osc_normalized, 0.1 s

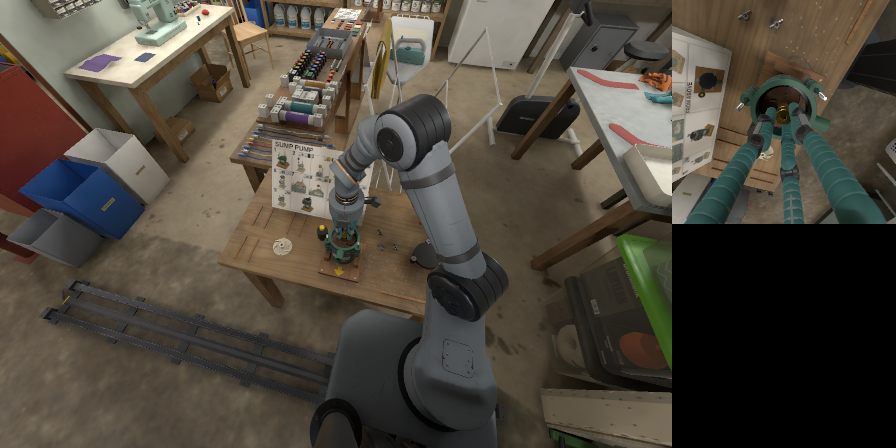R 430 264 188, -1 -1 -100, -42 -91 1, 24. Base. Head 15 57. Camera 8 187 914, 52 14 -84, 25 -97 0

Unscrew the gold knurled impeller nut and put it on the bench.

[-0.001, -0.002, 0.004, 0.006, 0.003, 0.327, 1.00, 0.000, 0.000, 0.000, 0.000, 0.000]
